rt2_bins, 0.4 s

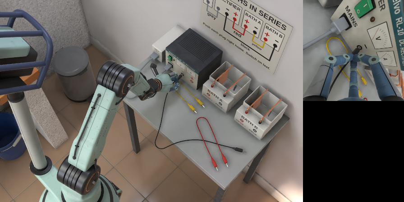R 606 122 893, 81 0 -58, 29 -87 41, 0, tips 0 -8 143, 3 3 141, -8 5 144. Base. Camera -132 -551 2391, 33 39 -86, 71 -70 -4

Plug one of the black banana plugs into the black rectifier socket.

0 128 128 128 128 128 128 245 128 116 137 142 137 140 108 139 141 128 128 128
